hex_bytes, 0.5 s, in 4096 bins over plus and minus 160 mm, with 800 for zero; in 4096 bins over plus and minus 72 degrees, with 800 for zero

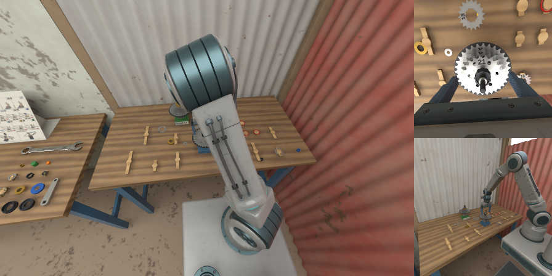R -10 584 497, 0 100 1, 99 0 13, 100. Base. Head -7 52. Camera 731, 0 79 61, 100 0 0

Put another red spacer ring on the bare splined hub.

BFCA347308047F77FF8AA800800800800800
